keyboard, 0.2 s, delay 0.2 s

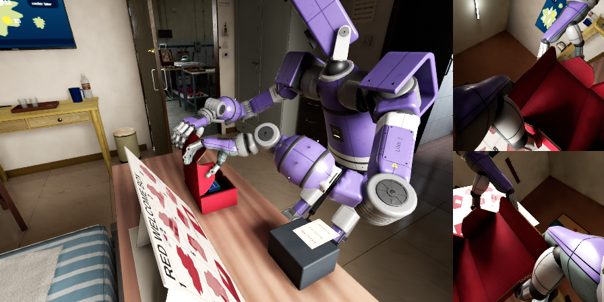R -157 330 738, -44 79 -42, -30 -57 -77, 54, tips 14 12 124, 21 81 125, 4 81 125, -13 82 122. L -90 330 594, -60 79 -6, 77 57 -28, 55, tips 14 -11 124, 21 -81 126, 4 -81 125, -12 -82 122. Base. Camera 1254, -1 43 90, 100 2 0

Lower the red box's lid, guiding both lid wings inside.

R> d1 f1 x1 thumb 1 0 0 L> d1 f1 w1 x1
